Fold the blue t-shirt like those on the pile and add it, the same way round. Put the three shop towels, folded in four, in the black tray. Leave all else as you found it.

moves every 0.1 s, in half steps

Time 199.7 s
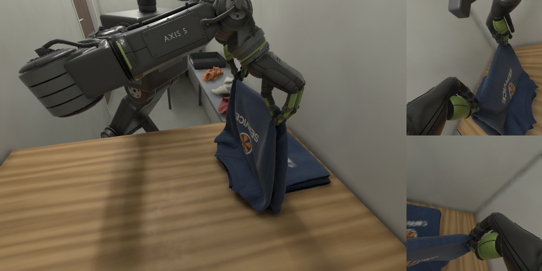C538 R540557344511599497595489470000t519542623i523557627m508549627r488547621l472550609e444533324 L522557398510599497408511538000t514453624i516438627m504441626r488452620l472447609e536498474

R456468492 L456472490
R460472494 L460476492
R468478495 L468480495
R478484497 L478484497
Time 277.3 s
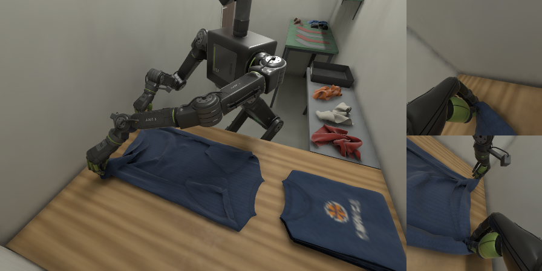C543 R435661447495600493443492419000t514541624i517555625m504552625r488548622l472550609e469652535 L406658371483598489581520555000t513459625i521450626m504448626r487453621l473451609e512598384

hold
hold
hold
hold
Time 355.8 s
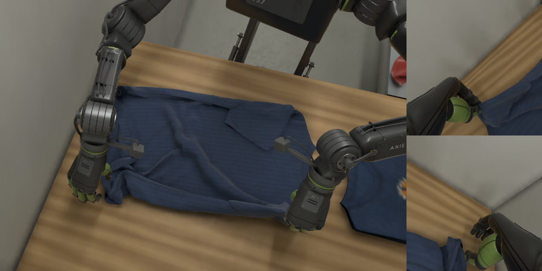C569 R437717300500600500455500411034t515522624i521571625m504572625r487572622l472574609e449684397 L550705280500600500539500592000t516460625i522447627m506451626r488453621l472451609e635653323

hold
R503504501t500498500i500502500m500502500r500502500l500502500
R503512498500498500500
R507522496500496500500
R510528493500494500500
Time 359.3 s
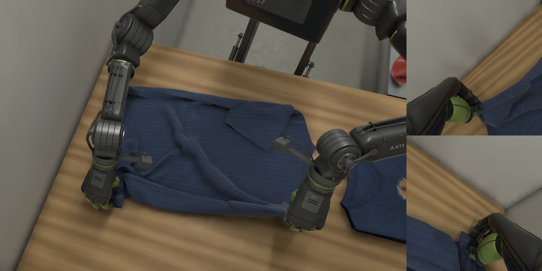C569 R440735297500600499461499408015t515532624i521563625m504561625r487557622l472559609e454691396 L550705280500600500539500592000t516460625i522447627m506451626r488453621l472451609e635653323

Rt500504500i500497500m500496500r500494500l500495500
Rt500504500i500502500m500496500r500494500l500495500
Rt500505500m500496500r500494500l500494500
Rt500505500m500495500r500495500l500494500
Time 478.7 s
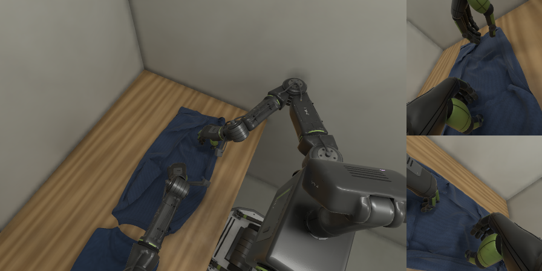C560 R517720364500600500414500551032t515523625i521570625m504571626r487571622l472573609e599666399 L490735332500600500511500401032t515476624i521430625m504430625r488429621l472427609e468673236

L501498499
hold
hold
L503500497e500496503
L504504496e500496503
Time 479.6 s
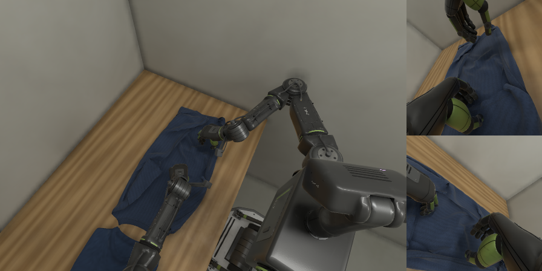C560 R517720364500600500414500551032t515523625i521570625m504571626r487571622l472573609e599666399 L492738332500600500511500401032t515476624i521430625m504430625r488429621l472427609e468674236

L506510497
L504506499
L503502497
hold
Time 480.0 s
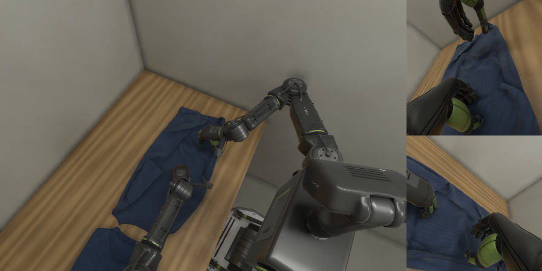C560 R517720364500600500414500551032t515523625i521570625m504571626r487571622l472573609e599666399 L493740331500600500511500401032t515476624i521430625m504430625r488429621l472427609e469676237

hold
hold
Lt500496500i500504500m500504500r500505500l500505500
hold
Li500504500m500505500r500505500l500505500
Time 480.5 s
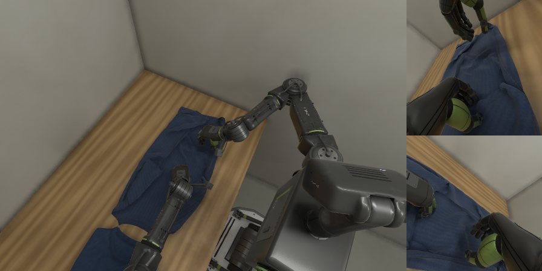C560 R517719364500600500414500551032t515523625i521570625m504571626r487571622l472573609e599666399 L493740331500600500511500401025t515473624i521433625m504433625r488433621l472432609e469676237

Lt500497500i500504500m500505500r500505500l500505500
Lt500497500i500504500m500505500r500505500l500505500
Lt500497500i500505500m500505500r500505500l500505500
Lt500497500i500505500m500505500r500505500l500505500
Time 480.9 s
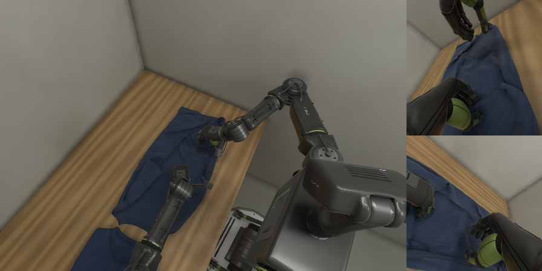C560 R517719364500600500414500551032t515523625i521570625m504571626r487571622l472573609e599666399 L493740331500600500511500401016t515470624i521439625m504440625r488440622l472438609e469676237

Lt500496500i500505500m500505500r500505500l501505500
Lt500496500i500505500m500505500r500505500l501505500
Lt500496500i500505500m500505500r500505500l500505500
Lt500496500i500505500m500505500r500505500l500505500
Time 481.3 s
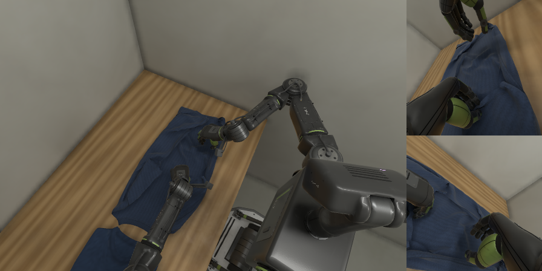C560 R517719364500600500414500551032t515523625i521570625m504571626r487571622l472573609e599666399 L493740331500600500511500401007t515466624i521444626m504445625r488445622l473444609e469676237

Lt500496500i500506500m500505500r500505500l500505500
Lt500495500i500506499m500505500r500505500l500505500
Lt500495500i500506498m500506500r500505500l500504500
Lt500494500
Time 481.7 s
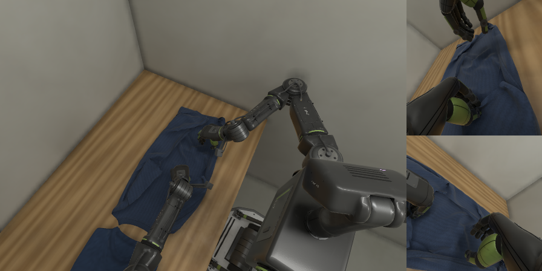C560 R517719364500600500414500551032t515523625i521570625m504571626r487571622l472573609e599666399 L493740331500600500511500401000t515464625i522449625m504451626r487452622l472450609e469676237

L501500499t500495499i500503499m500502499
Lt501483494i499508497m501505497
Lt503471487i498515494m501509495
Lt505462480i497520490m501512493
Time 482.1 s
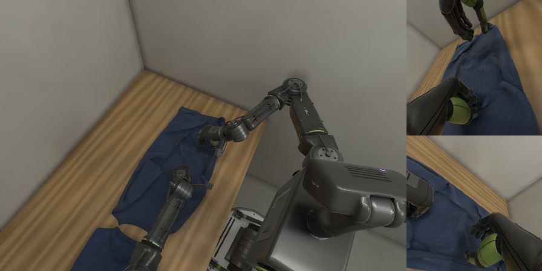C560 R517719364500600500414500551032t515523625i521570625m504571626r487571622l472573609e599666399 L493740331500600500511500401000t515461625i524451625m503451626r487453622l472451609e469676237

Lt505464481i496519491
hold
Li496520490
hold
hold
Lt504464481i496520490
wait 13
L500492497500498500500
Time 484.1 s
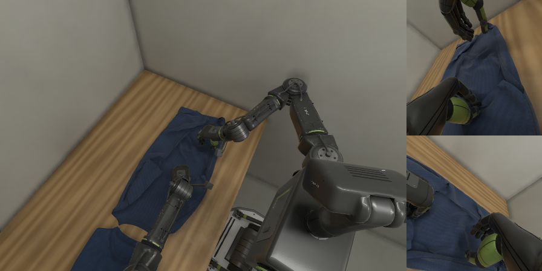C560 R517719364500600500414500551032t515523625i521570625m504571626r487571622l472573609e599666399 L493740331500600500511500401000t515460624i522449626m507451626r487453622l472451609e469676237

L499486496
L497480494500496500500
L496474493500494500500
L493470493500492500500
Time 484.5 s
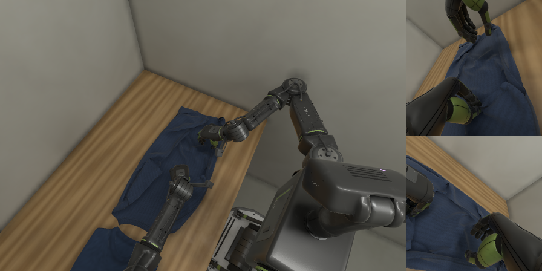C560 R517720364500600500414500551032t515523625i521570625m504571626r487571622l472573609e599666399 L493737331500600500514500401000t515460624i522449626m507451626r487453622l472451609e468674236

L493468493500492500500
L495470491500492500500
L496472493500494500500
L497476494499494501500
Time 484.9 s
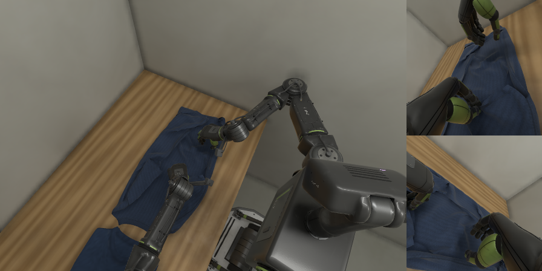C560 R517719364500600500414500551032t515523625i521570625m504571626r487571622l472573609e599666399 L491731329500600500520500402000t515460624i522449626m507451626r487453622l472451609e468671234

L499482496
hold
L500496497
hold
hold
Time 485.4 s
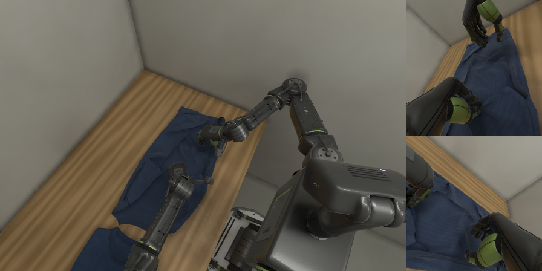C560 R517719364500600500414500551032t515523625i521570625m504571626r487571622l472573609e599666399 L491729329500600499521499402000t515460624i522449626m507451626r487453622l472451609e467670234

hold
hold
hold
hold
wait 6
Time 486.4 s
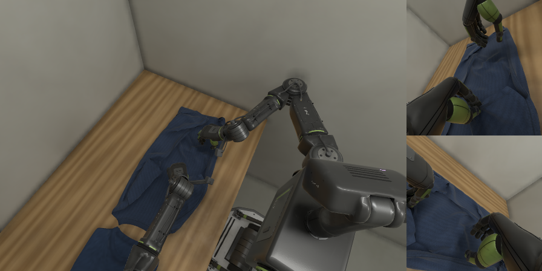C560 R517719364500600500414500551032t515523625i521570625m504571626r487571622l472573609e599666399 L491729329500600499521499402000t515459624i522449626m507451626r487453622l472451609e467670234

hold
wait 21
L497492494503496500500
L493486493503494500500
L489480491500492500500
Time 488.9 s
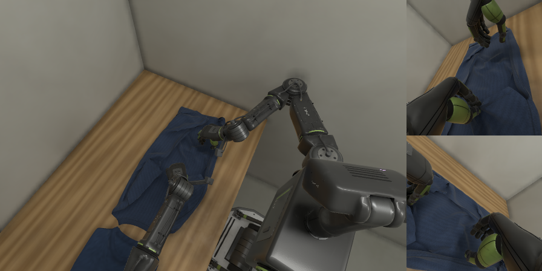C560 R517719364500600500414500551032t515523625i521570625m504571626r487571622l472573609e599666399 L490727328500600500524500403000t515459624i522449626m507450627r487453622l472451609e467670233

L488476490500490500500
L483474488500488500500
L481474488500486500500e497480491
L479478489500486500500
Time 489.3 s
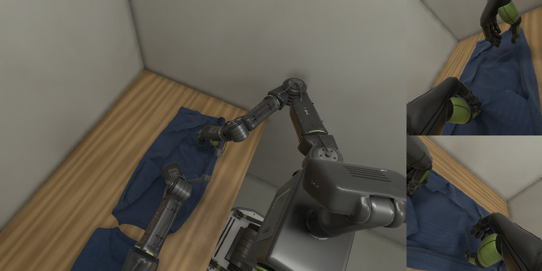C560 R517720364500600500414500551032t515523625i521570625m504571626r487571622l472573609e599666399 L486722326500600500533500406000t515459624i522449626m507451626r487453622l472451609e467667231

L479482492500488500500
L479488492500486500500
L476492492501484501500
L475496494501484501500
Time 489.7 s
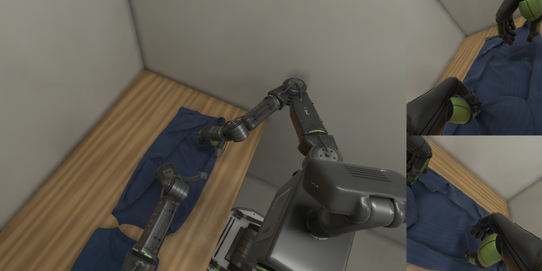C560 R517719364500600500414500551032t515523625i521570625m504571626r487571622l472573609e599666399 L481720325500600501543501410000t515459624i522449626m507451626r487453622l472451609e467665230

L473500495500482500500
L470502498500480500500
L469502499500480500500
L470504500500480500500
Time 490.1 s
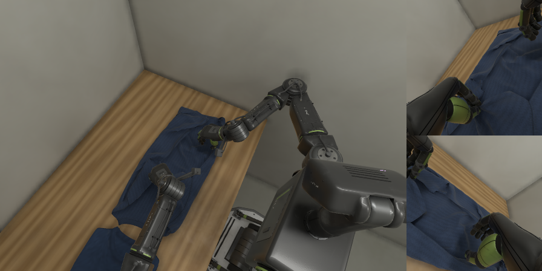C560 R517719364500600500414500551032t515523625i521570625m504571626r487571622l472573609e599666399 L474721325500600500556500417000t515459624i522449626m507451626r487453622l472451609e467666230

L470504500500480500500
L473504501501482501500
L474504502501484501500
L476508503500484500500
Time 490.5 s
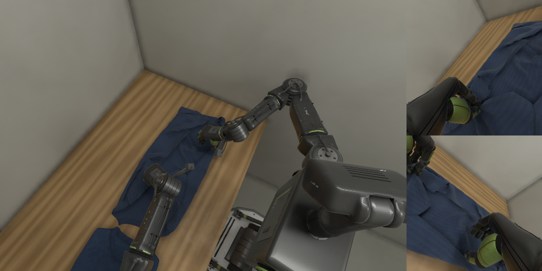C560 R517719364500600500414500551032t515523625i521570625m504571626r487571622l472573609e599666399 L468722326500600501566500425000t515459624i522449626m507451626r487453622l472451609e467667231

L476512503500486500500
L477516502500488500500
L479518501500488500500
L480518502501488501500e501502510
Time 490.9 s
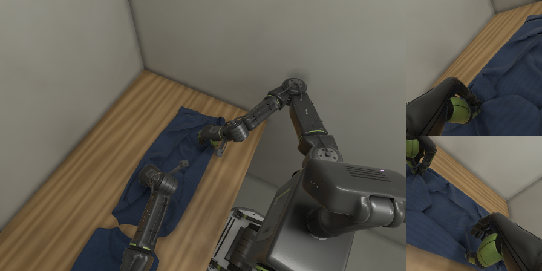C560 R517719364500600500414500551032t515523625i521570625m504571626r487571622l472573609e599666399 L463726326501600500573500432000t515459624i522448626m507451626r487453622l472451609e467670233

L484516504501488501500e501502510
L489512502500490500500
L492510500500494500500
L494504500
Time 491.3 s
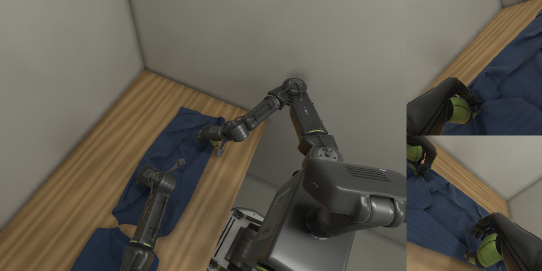C560 R517720364500600500414500551032t515523625i521570625m504571626r487571622l472573609e599666399 L461729327500600501577500436000t515459624i522448626m507451626r487453622l472451609e468670235

hold
hold
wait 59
L494498497500498500500
L489498497
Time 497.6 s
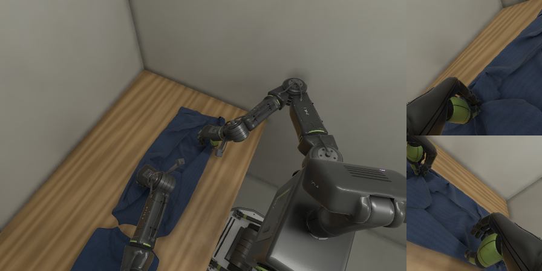C560 R517719364500600500414500551032t515523625i521570625m504571626r487571622l472573609e599666399 L460729327500600501577500436000t515459624i522448626m507451626r487453622l472451609e468671235

L482500498500498500500
L477502496499496501500
L479504498499496501500
L482506498500496500500
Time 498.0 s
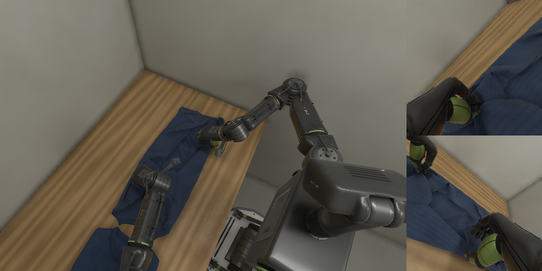C560 R517719364500600500414500551032t515523625i521570625m504571626r487571622l472573609e599666399 L455731327500600500579500438000t515459624i522448626m507451626r487453622l472451609e468671235

L487508498
L490512498
L493512498
L497510497
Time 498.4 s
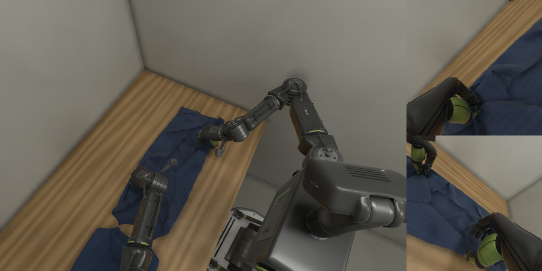C560 R517719364500600500414500551032t515523625i521570625m504571626r487571622l472573609e599666399 L453733327500600500579500439000t515459624i522448626m507451626r487453622l472451609e468672235

hold
hold
L501498499
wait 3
Lt504468483i497521490m498512493r500499500l500499500
Lt502481491i498510496m497503497r499492501l499494501
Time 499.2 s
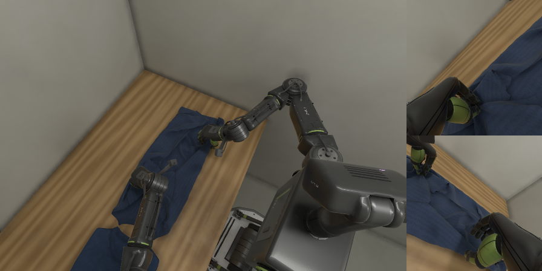C560 R517719364500600500414500551032t515523625i521570625m504571626r487571622l472573609e599666399 L453734327500600500579500439000t515459624i522448626m507451626r487453622l472451609e468673235

Lt501504499i499493500m498486501r499480502l498483501
Lt501517500i500484500m500482499r499480500l500480500
Lt501519501i499483500m501485499r501488499
Lt500514501i500488499m501491499r501494499
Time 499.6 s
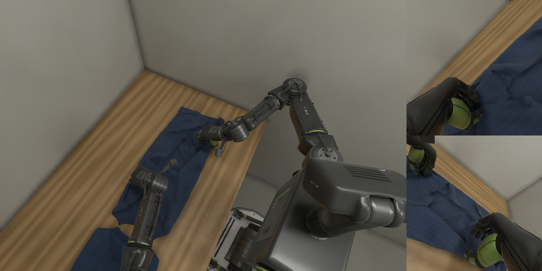C560 R517719364500600500414500551032t515523625i521570625m504571626r487571622l472573609e599666399 L453734327500600500579500439023t515472624i521434626m503434625r487433622l472431610e468673235

Lt500504500i500496499l501497499
hold
hold
hold
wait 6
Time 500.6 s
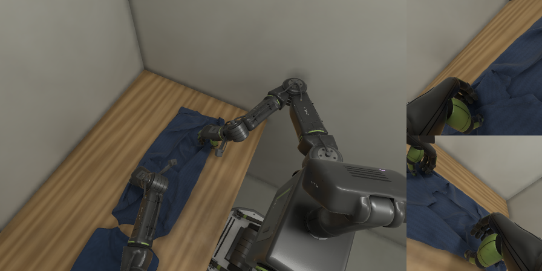C560 R517719364500600500414500551032t515523625i521570625m504571626r487571622l472573609e599666399 L453734327500600500579500439031t515476624i521430625m504430625r487430622l473428609e468673235

R499496493t500503499m500499499r500498500l500498500 L500482497500502500500
R496494484t501507498i500497499m500498499 L497464497500504500500
R494494476t500502500i500498500m500497500l500498500 L496452496500506500500
R490494469t500504500i500498500m500499500e468496498 L495454494500510500500
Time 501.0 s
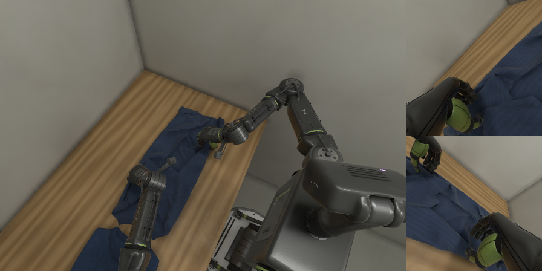C560 R516719361500600500414500551026t515528624i521568625m504569625r487569622l472571609e596667399 L453728327500600500578500437031t515476624i521430625m504430625r487430622l473428609e467670234

R486494461t501511498i500495499m500497499e458496496 L490466490500516500500
R482494457t500498500i500499500m500499500e447500490 L486478488500522500500
R479496454i500501501m500500501e440502485 L482488484500524500500
R476496451500502500500m500501501 L482488481500524500500
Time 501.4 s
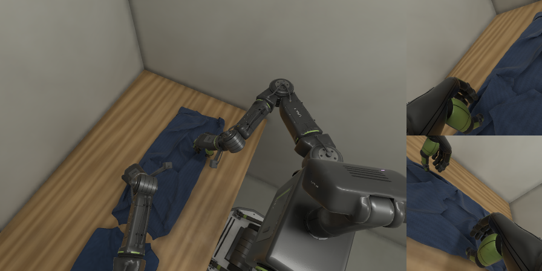C560 R511718352500600500414500552025t515527624i521567625m504568625r487569622l472571609e585666397 L449723324500600500566500425031t515476624i521430625m504430625r487430622l473428609e467667230

R476496448t500497501 L478488477500524500500
R476494445500502500500 L477490475500526500500
R473496445 L474492472500526500500e501490469
R472496444500502500500 L474492472500524500500
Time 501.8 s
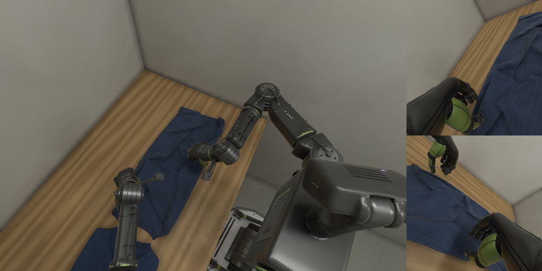C560 R505718340500600500415500553027t515526625i521568626m504568626r487569622l472571609e571667392 L444721319500600500550500414031t515476624i521430625m504430625r487430622l473428609e467666223

R474498443 L474492472500524500500
R474498443500502500500 L475496471500524500500
R472496441 L475494471501524499500
R472496441500502500500e439500456 L477494472500526500500
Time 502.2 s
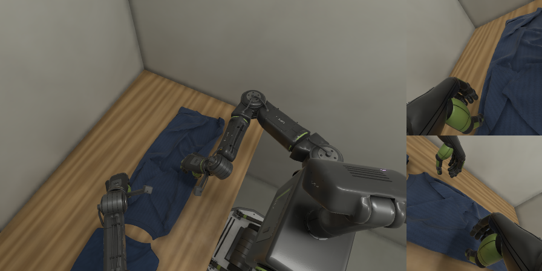C560 R499717327500600500416500554027t515526625i521568626m504568626r487569622l472571609e557669384 L438720313500600500534500406031t515476624i521430625m504430625r487430622l473428609e467665218

R472498441e443502454 L481496474500526500500
R474498443e448502453 L482496475500524500500
R474498443500502500500e451502450 L487496480500524500500
R472498444e454504448 L489496483500524500500
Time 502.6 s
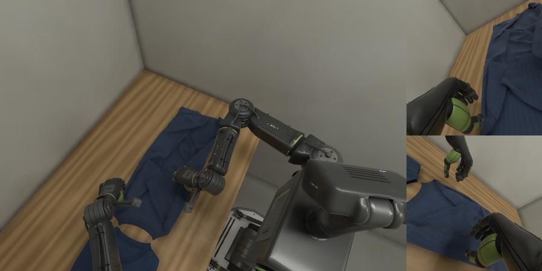C560 R493717315501600501417500555027t515526625i521568626m504568626r487569622l472571609e545669373 L434720308500600500516500401031t515476624i521430625m504430625r487430622l473428609e468667216

R472502444e458506446 L493500484500522500500
R472508444499500501500e463506449 L496504487500518500500
R471514445 L496510487499516501500
R471522445 L498516489499516501500
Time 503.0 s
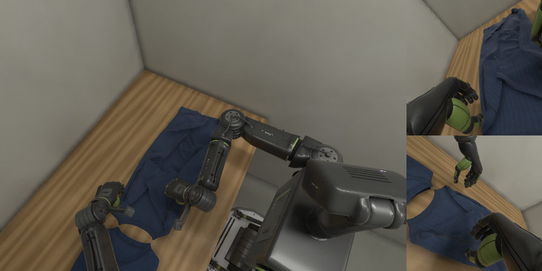C560 R486720303501600500417501556027t515526625i521568626m504568626r487569622l472571609e537671362 L432722305500600500502500400031t515476624i521430625m504430625r487430622l473428609e468669216

R468528445 L498522489500516500500
R468530445 L499524490500514500500
R470532451 L499524493500514500500
R473530457 L500522494500512500500
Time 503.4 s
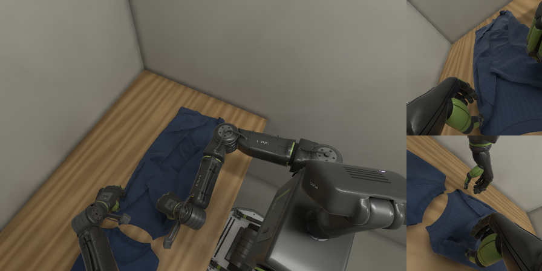C560 R479727291501600500417501555027t515526625i521568626m504568626r487569622l472571609e532675349 L431727303500600500491500400031t515476624i521430625m504430625r487430622l473428609e468672217

R480524464 L502520496500510500500
R485516473 L501514499499508501500
R493508484
hold
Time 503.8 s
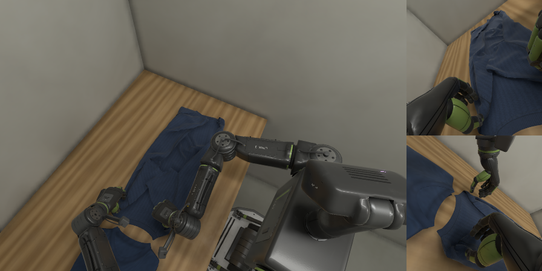C560 R476731286501600500417500555027t515526625i521568626m504568626r487569622l472571609e530677342 L431730302500600500487500401031t515476624i521430625m504430625r487430622l473428609e468674219

hold
hold
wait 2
R503496503
R504496504 L504496502
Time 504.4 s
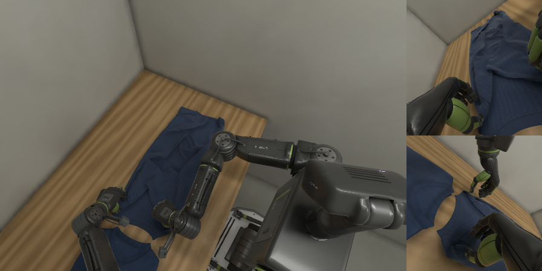C560 R476731286500600500417500555027t515526625i521568626m504568626r487569622l472571609e530677342 L431730302500600500487500401031t515476624i521430625m504430625r487430622l473428609e468674218

R503498503
hold
R503498500
R503498500 L503498500
R501502501 L504502502
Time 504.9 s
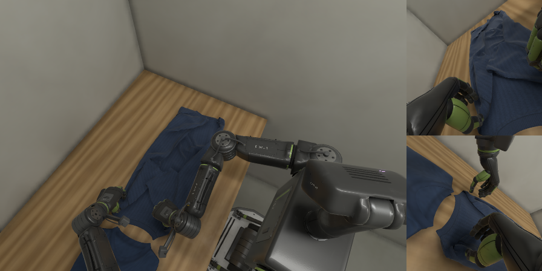C560 R476731287500600500417500555027t515526625i521568626m504568626r487569622l472571609e530677343 L431730303500600500487500401031t515476624i521430625m504430625r487430622l473428609e468674218

R501508501 L506508500
R501514501e503520494 L508516500
R500520503e506528495 L511522500501500499500
R500524503e507530496 L511524500
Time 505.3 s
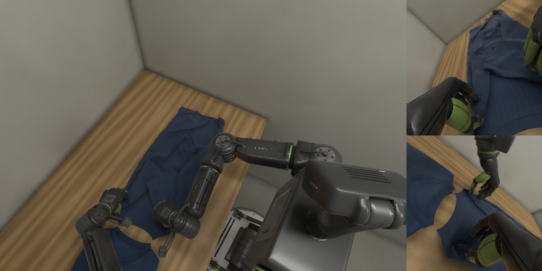C560 R475735287500600500417500555027t515526625i521568626m504568626r487569622l472571609e531681342 L433735303500600500487500401031t515476624i521430625m504430625r487430622l473428609e469676218

R500522500e506526495 L510522502e501506501
R500516500e504518496 L508516500
R501510501 L507508502
L506506500
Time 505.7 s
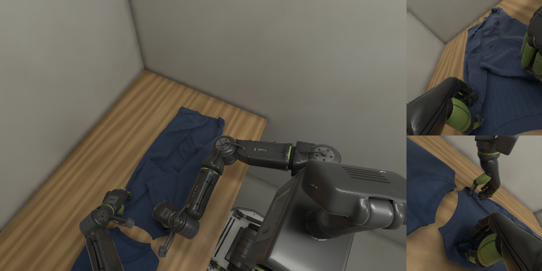C560 R475738287500600500417500555027t515526625i521568626m504568626r487569622l472571609e532685342 L434738303501600500487500401031t515476624i521430625m504430625r487430622l473428609e469677218

R503500500
hold
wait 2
R503500500 L503500500
R501504501 L503502500
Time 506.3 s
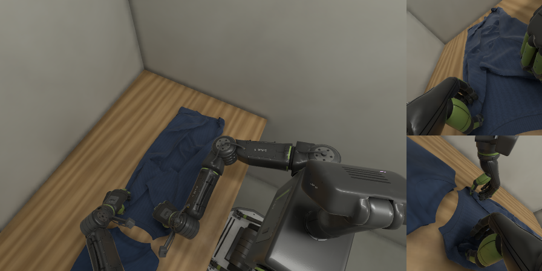C560 R475739287500600500417500555027t515526625i521568626m504568626r487569622l472571609e532685342 L434739303501600500487500401031t515476624i521430625m504430625r487430622l473428609e469677218

R501506501 L503504500
R503504500 L503504500
R503504500 L503504500
R503506500 L503504500
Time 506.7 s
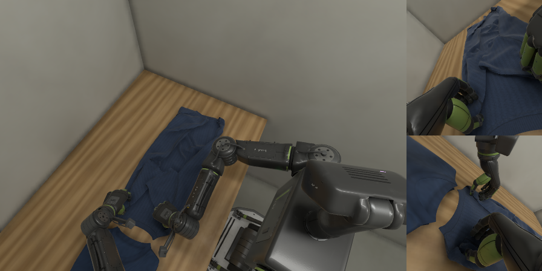C560 R475740287500600500417500555027t515526625i521568626m504568626r487569622l472571609e532686341 L434740303500600500487500401031t515476624i521430625m504430625r487430622l473428609e469678218

R503506500 L503504500
R503504500 L503504500
hold
Li500501500r500500499
hold
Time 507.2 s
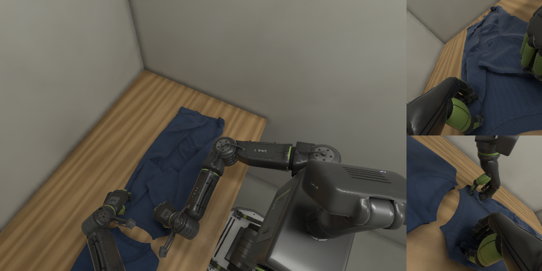C560 R475741287500600500417500555027t515526624i521568626m504568625r487569622l472571609e532686341 L434741303500600501487501401031t515476624i521431625m504431625r487430622l473428609e469679218

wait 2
R501502501
L503502500
R503504500 Lr500500501
Rm500501500 L500502500
